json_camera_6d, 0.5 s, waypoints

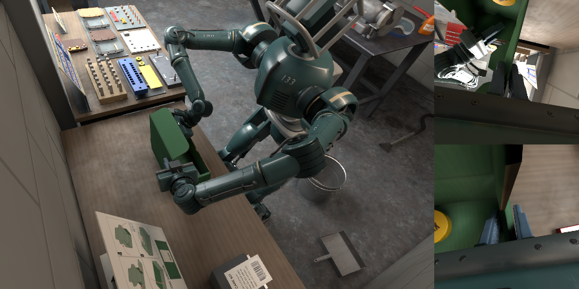R -209 -22 1059, -75 52 41, -42 -85 32, 24. L -152 54 859, -38 -41 83, -92 23 -31, 9. Base. Camera 1647, 13 -63 -77
{"right": {"position": [-0.209, -0.022, 1.059], "rotation": [-0.514, -0.066, -0.855, -0.419, -0.851, 0.317], "gripper": 0.024}, "left": {"position": [-0.152, 0.054, 0.859], "rotation": [0.060, 0.882, 0.468, -0.921, 0.230, -0.314], "gripper": 0.009}, "base": [0.000, 0.000, 0.000]}

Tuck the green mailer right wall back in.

{"right": {"position": [-0.219, -0.016, 1.056], "rotation": [-0.506, -0.062, -0.860, -0.419, -0.854, 0.308], "gripper": 0.024}, "left": {"position": [-0.152, 0.054, 0.859], "rotation": [0.062, 0.880, 0.470, -0.922, 0.231, -0.311], "gripper": 0.000}, "base": [0.000, 0.000, 0.000]}
